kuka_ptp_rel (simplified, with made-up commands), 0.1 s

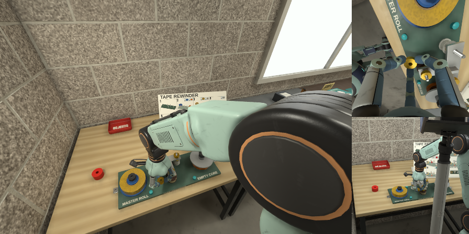R joints -33 17 104 -8 51 68, 380 249 75, 0 -1 -100, 86 -51 0, 23, tips 0 -19 145, 16 10 146, -18 10 146. Torso joints 185. Base. Camera 65 204 619, 81 -5 -58, -6 -100 0

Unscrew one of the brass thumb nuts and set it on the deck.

PTP_REL {A1 0.13, A2 1.13, A3 0.73, A4 -0.24, A5 -1.88, A6 0.22}
GRIP(8.5)
